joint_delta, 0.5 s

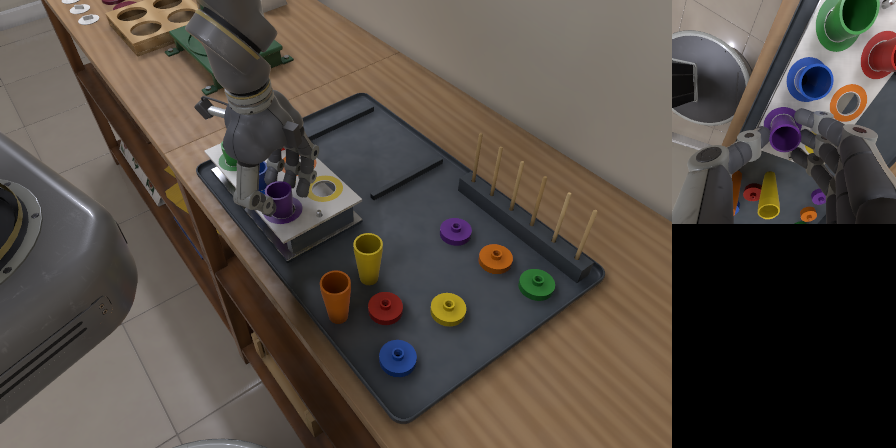R joints -4 43 9 130 -74 8 71, 456 86 102, 9 1 -100, 98 15 9, 37, tips 0 -30 176, 30 22 177, 0 30 179, -30 22 177. Torso joints 936. Camera 50 -412 690, 50 47 -73, 63 -77 -6

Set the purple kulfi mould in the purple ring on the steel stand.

R453510452496488464545485t500507498i500500500m500491498r500500500
